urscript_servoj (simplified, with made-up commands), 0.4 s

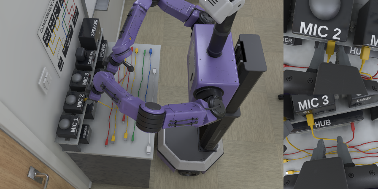R joints 113 21 72 100 58 83 -120, 554 -12 195, 48 2 -88, -3 -100 -4, 28. L joints 122 25 49 95 75 57 -128, 625 119 157, 49 -2 -87, -3 -100 1, 28. Torso joints 723. Base. Camera 308 730 1271, 4 -50 -86, -100 -6 -1
right: servoj([1.9807, 0.3614, 1.2480, 1.7428, 1.0073, 1.4446, -2.0952])
right: rq_move(179)
left: servoj([2.1372, 0.4423, 0.8487, 1.6534, 1.3066, 0.9918, -2.2403])
left: rq_move(179)
set_torso([0.723])
set_base([0.000, 0.000, 0.0000])

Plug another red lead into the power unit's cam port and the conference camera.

right: servoj([1.9796, 0.3650, 1.2459, 1.7493, 1.0031, 1.4425, -2.0900])
right: rq_move(201)
left: servoj([2.1454, 0.4462, 0.8483, 1.6655, 1.3048, 0.9953, -2.2354])
set_base([0.000, 0.000, 0.0002])
